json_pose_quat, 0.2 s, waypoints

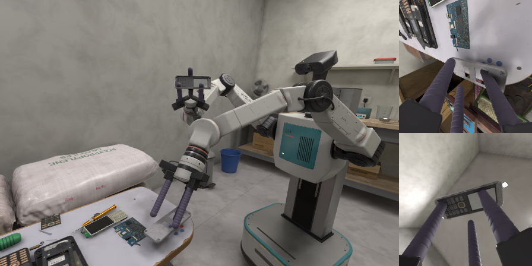R 719 -73 385, 42 68 60, -62 70 -36, 71. L 877 145 49, 57 30 -76, -66 -38 -65, 59. Camera 1035 517 361, -51 -83 -23, -86 51 6
{"right": {"position": [0.719, -0.073, 0.385], "rotation": [0.862, -0.301, 0.328, 0.244], "gripper": 0.071}, "left": {"position": [0.877, 0.145, 0.049], "rotation": [0.294, -0.810, 0.473, -0.181], "gripper": 0.059}}

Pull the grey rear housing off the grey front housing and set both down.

{"right": {"rotation": [0.862, -0.302, 0.327, 0.243], "gripper": 0.057}, "left": {"position": [0.878, 0.147, 0.028], "rotation": [0.303, -0.809, 0.471, -0.178], "gripper": 0.046}}
